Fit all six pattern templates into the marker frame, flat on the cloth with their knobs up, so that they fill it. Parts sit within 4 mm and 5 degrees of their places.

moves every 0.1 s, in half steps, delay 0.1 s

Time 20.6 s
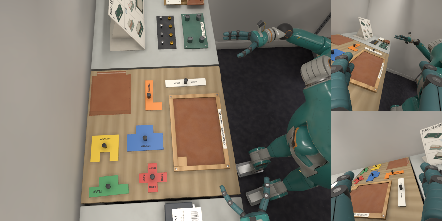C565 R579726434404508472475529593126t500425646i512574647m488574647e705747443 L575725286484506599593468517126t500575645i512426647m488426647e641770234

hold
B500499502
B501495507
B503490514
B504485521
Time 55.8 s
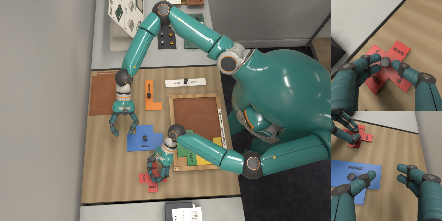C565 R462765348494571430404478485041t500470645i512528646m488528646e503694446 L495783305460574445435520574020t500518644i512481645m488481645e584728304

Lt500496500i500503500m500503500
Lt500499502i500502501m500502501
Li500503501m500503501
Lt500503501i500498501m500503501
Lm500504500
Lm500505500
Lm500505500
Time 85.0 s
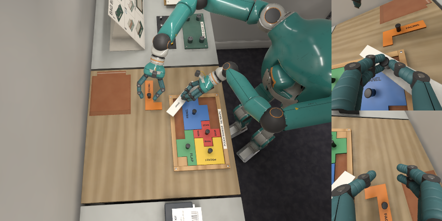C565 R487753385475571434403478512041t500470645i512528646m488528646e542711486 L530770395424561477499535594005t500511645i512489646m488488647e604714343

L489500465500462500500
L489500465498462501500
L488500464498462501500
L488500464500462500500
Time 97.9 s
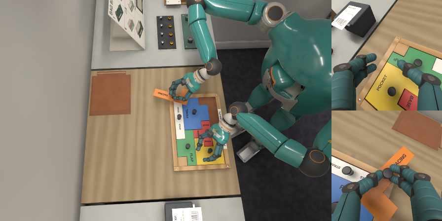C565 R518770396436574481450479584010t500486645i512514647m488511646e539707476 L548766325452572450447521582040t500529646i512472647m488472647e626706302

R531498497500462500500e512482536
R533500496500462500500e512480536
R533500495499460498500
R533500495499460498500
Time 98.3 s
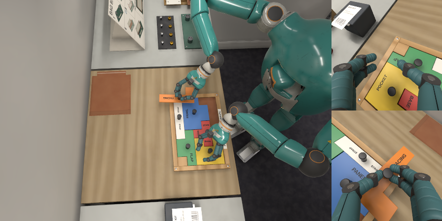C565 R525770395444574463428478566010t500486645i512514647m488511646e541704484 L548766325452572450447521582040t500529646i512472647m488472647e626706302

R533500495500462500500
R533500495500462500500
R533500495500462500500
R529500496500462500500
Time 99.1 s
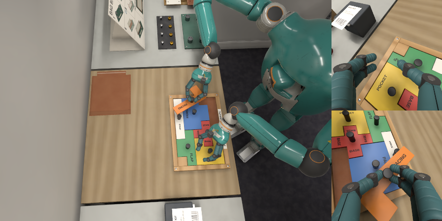C565 R539770392473574439404479516010t500486645i512514647m488511646e547699496 L548766325452572450447521582040t500529646i512472647m488472647e626706302

R528500494500462500500e504480500
R530502494502460499500
R528500494502460499500
R527500492500460500500
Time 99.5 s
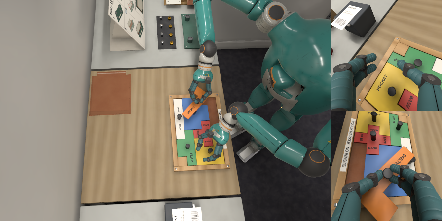C565 R546770390492575434403479488010t500486645i512514647m488511646e548695497 L548766325452572450447521582040t500529646i512472647m488472647e626706302

R529500492500462500500
R529500492500462500500
R530500494500460500500
R530500494500460500500
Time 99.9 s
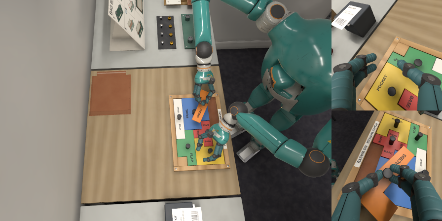C565 R552770389510575435410479462010t500486645i512514647m488511646e547693494 L548766325452572450447521582040t500529646i512472647m488472647e626706302

R532500493500460500500
R533498490500460500500
R533500490500460500500
R529514492500466500500e485518471
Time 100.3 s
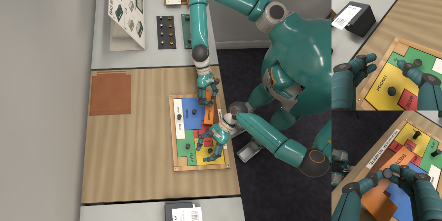C565 R559770387528575440424479438010t500486645i512514647m488511646e545696491 L548766325452572450447521582040t500529646i512472647m488472647e626706302

R522530495500474500500e486522473
R512538497500484500500e489522481
R504534498e493518490 L500500500
R500520500e497508493
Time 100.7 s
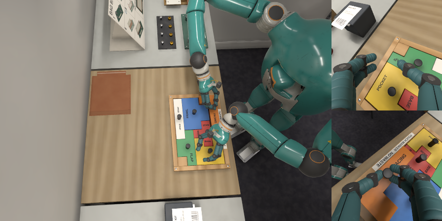C565 R563777386538575446436480426010t500486645i512514647m488511646e542701486 L548766325451572450447521582040t500529646i512472647m488472647e626706302

hold
hold
R500500500
hold
R501502502501502502500
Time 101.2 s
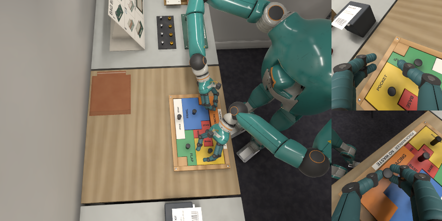C565 R563778386538575446436480426010t500486645i512514647m488511646e542702485 L548766325452572450447521582040t500529646i512472647m488472647e626706302

R504504505503504501500
R503508503
R501512502
R498516501
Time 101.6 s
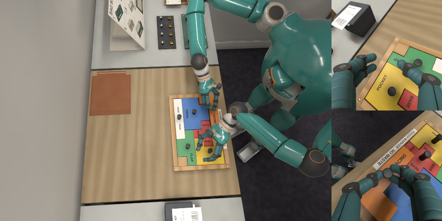C565 R564779387537576446434480427010t500486645i512514647m488511646e542701485 L548766325452572450447521582040t500529646i512472647m488472647e626706302

R500514500
R500512500
R500510500
hold
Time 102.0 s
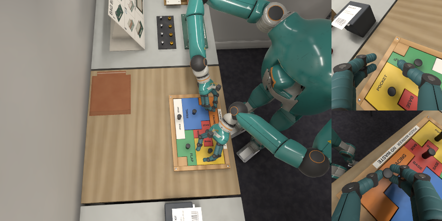C565 R563782387537576446435480427010t500486645i512514647m488511646e541703484 L548766325452572450447521582040t500529646i512472647m488472647e626706302

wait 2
Rt500510496i500493497m500493497
R500504500t500501500i500499500m500499500
Rt500498500i500501500m500502500
Rt500497500i500502500m500503500
Rt500496500i500503500m500504500
Rt500496500i500504500m500506500
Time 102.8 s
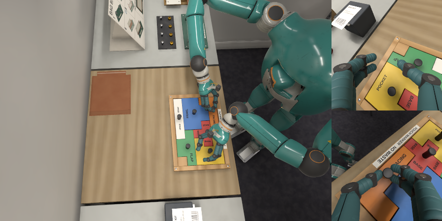C565 R563783387537576446435480427014t500484645i512516647m488513646e541703484 L548766325452572450447521582040t500529646i512472647m488472647e626706302

Rt500496500
Rt500496500
Rt500496500
hold
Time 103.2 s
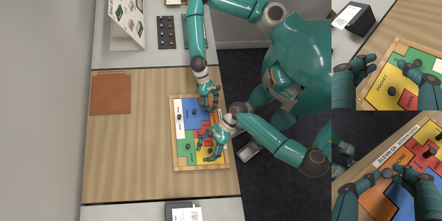C565 R563783387537576446435480427022t500480645i512520647m488519646e541703484 L548766325452572450447521582040t500529646i512472647m488472647e626706302

R499492503t500488500i500508499m500508500 L504494505
R496476506t500486500m500509500 L515482513
R491454510t500492500 L524468525
R487436516t500499500i500504500 L531460532
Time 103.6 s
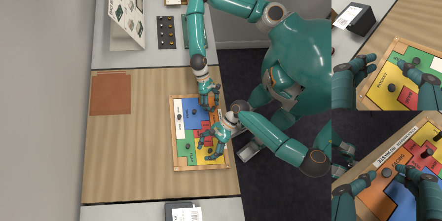C565 R563780388537576446434480427040t500469645i512526646m488526647e542702485 L550763327451572450447521582040t500529646i512472647m488472647e626705302

R476422521t500503500 L535454535
R465414526e524460540 L535452535
R462416528e523462533 L530460533
R463424525500498500500 L523468527
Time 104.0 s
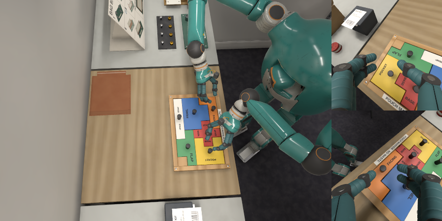C565 R557763392536576446434480427041t500470645i512528646m488528647e546695493 L557754335451571450447521582040t500529646i512472647m488472647e626700303

R469438520 L516482517
R478458514 L507492506
R488474507
hold
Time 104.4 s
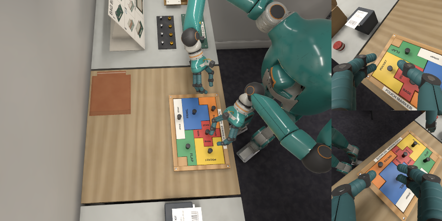C565 R551751396537576446435480427040t500471645i512528646m488528647e550691498 L560750338452572450447522582040t500529646i512472647m488472647e625697304

hold
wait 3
R499502498
hold
hold
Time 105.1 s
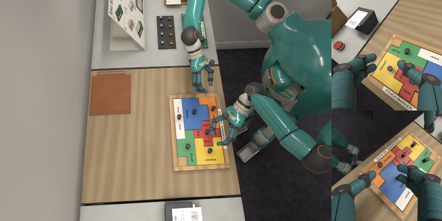C565 R551750396537576446435480427040t500471645i512528646m488528647e550690498 L560750338452572450447522582040t500529646i512472647m488472647e625697304

hold
hold
hold
hold
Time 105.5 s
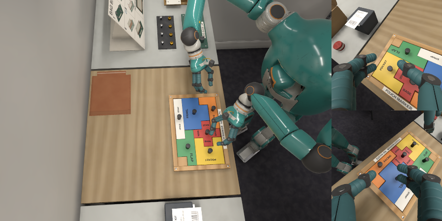C565 R551751396537576446435480427040t500471645i512528646m488528647e550691498 L560750338452572450447522582040t500529646i512472647m488472647e625697304

hold
hold
hold
hold
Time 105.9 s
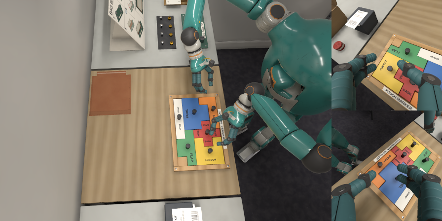C565 R551751396537576446435480427040t500471645i512528646m488528647e550691498 L560750338452572450447522582040t500529646i512472647m488472647e625697304

done
